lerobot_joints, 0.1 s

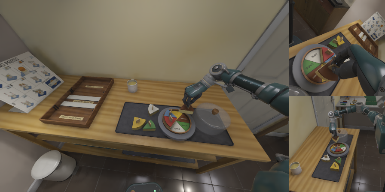R joints 96 66 -105 81 -46 81 90, 492 -304 1151, -3 4 -100, -17 99 4, 1, tips 15 38 124, 24 53 126, 6 54 125, -10 42 56, -22 41 51. Torso joints 875. Base. Camera 134 -12 1599, 70 -4 -71, -7 -100 0
{"j1.pos": 96.5, "j2.pos": 65.8, "j3.pos": -104.7, "j4.pos": 81.1, "j5.pos": -46.4, "j6.pos": 81.5, "j7.pos": 89.5, "grip.pos": 1, "thumb_x.pos": 15.0, "thumb_y.pos": 38.1, "thumb_z.pos": 124.1, "index_x.pos": 24.1, "index_y.pos": 53.5, "index_z.pos": 125.7, "middle_x.pos": 5.8, "middle_y.pos": 54.2, "middle_z.pos": 125.1, "ring_x.pos": -10.4, "ring_y.pos": 42.0, "ring_z.pos": 56.3, "little_x.pos": -21.7, "little_y.pos": 41.0, "little_z.pos": 51.1, "t1.pos": 875.2, "forward.pos": 0.0, "left.pos": 0.0, "turn_left.pos": 0.0}

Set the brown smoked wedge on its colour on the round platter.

{"j1.pos": 93.0, "j2.pos": 66.5, "j3.pos": -105.3, "j4.pos": 79.7, "j5.pos": -46.9, "j6.pos": 80.3, "j7.pos": 85.2, "grip.pos": 0, "thumb_x.pos": 16.2, "thumb_y.pos": 53.1, "thumb_z.pos": 118.6, "index_x.pos": 21.8, "index_y.pos": 45.9, "index_z.pos": 122.8, "middle_x.pos": 6.1, "middle_y.pos": 48.6, "middle_z.pos": 122.7, "ring_x.pos": -10.6, "ring_y.pos": 42.2, "ring_z.pos": 56.2, "little_x.pos": -21.3, "little_y.pos": 41.0, "little_z.pos": 50.9, "t1.pos": 875.2, "forward.pos": 0.0, "left.pos": 0.1, "turn_left.pos": 0.0}
